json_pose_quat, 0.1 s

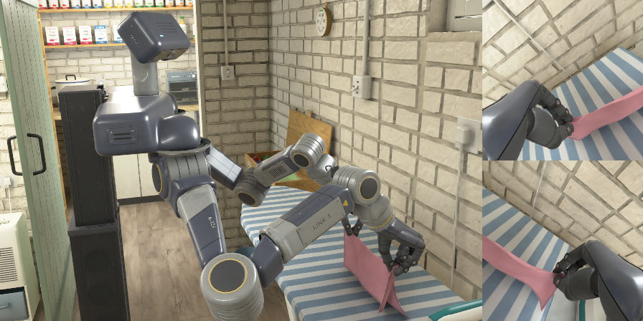R 497 -357 170, -1 8 -100, 100 1 -1, 0, tips 19 44 123, 26 56 126, 5 46 121, -10 43 56, -22 42 50. L 507 -164 175, 0 -9 -100, -100 1 0, 0, tips 16 -31 124, 22 -44 124, 6 -44 123, -10 -43 56, -22 -42 51. Base. Camera -3 -1128 651, 22 94 -26, 97 -24 -3
{"right": {"position": [0.497, -0.357, 0.170], "rotation": [0.030, -0.703, -0.710, -0.024], "gripper": 0.000, "thumb": [0.019, 0.044, 0.123], "index": [0.026, 0.056, 0.126], "middle": [0.005, 0.046, 0.121], "ring": [-0.010, 0.043, 0.056], "little": [-0.022, 0.042, 0.050]}, "left": {"position": [0.507, -0.164, 0.175], "rotation": [0.029, 0.704, -0.709, 0.032], "gripper": 0.000, "thumb": [0.016, -0.031, 0.124], "index": [0.022, -0.044, 0.124], "middle": [0.006, -0.044, 0.123], "ring": [-0.010, -0.043, 0.056], "little": [-0.022, -0.042, 0.051]}, "base": [0.000, 0.000, 0.000]}

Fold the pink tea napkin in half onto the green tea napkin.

{"right": {"position": [0.496, -0.357, 0.183], "rotation": [0.034, -0.704, -0.709, -0.025], "thumb": [0.018, 0.066, 0.112], "index": [0.021, 0.039, 0.119], "middle": [0.005, 0.042, 0.118], "little": [-0.021, 0.042, 0.051]}, "left": {"position": [0.507, -0.163, 0.188], "rotation": [0.035, 0.706, -0.707, 0.032], "thumb": [0.018, -0.056, 0.114], "index": [0.019, -0.034, 0.119], "middle": [0.004, -0.034, 0.117]}}
